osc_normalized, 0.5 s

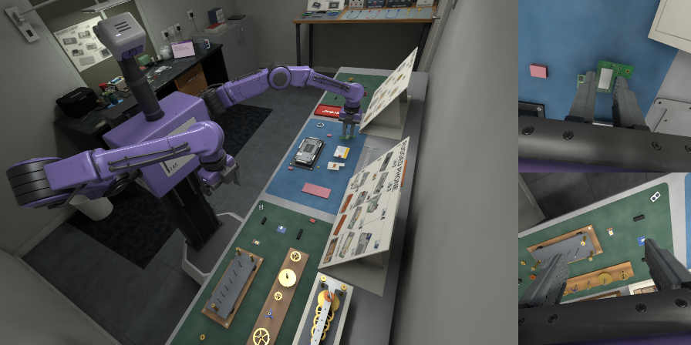R 419 -68 259, 0 0 -100, 0 100 0, 94. L 520 636 37, 0 0 -100, 99 16 0, 24. Base. Camera 836 -328 801, -50 49 -71, 79 60 -14

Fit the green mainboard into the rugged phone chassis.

[0.000, 0.000, 0.000, 0.000, 0.000, 0.000, -1.00, 0.000, 0.002, -0.078, 0.000, 0.000, 0.000, 0.49, 0.000, 0.000, 0.000]
